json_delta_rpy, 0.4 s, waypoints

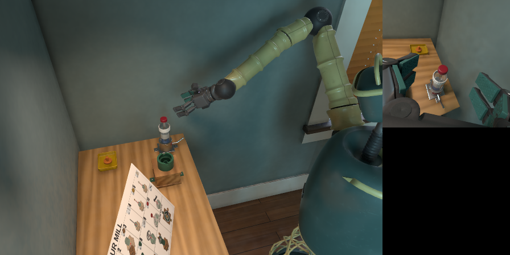R 792 -140 291, 85 11 -52, 13 -99 0, 100. Base. Camera 294 883 1099, 31 -71 -64, -92 -40 0

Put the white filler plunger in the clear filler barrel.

{"arm": {"position": {"x": -11.8, "y": -2.5, "z": 9.3}, "rotation": {"roll": 0.0, "pitch": 0.4, "yaw": 0.4}}, "base": {"forward": -0.1, "left": 0.0, "turn_left": 0.0}}
